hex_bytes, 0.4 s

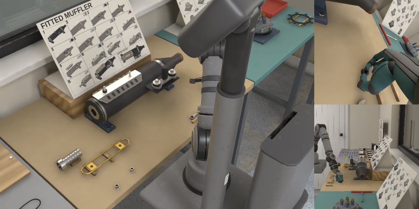R 203 1011 1246, 0 100 0, 5 0 100, 6, tips 14 25 90, 16 50 92, 6 37 55. Base. Camera 1828, 0 66 75, 100 0 0

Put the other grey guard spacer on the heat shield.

9BD78E5727F78036F6FFF800800800800800800800800800800800800
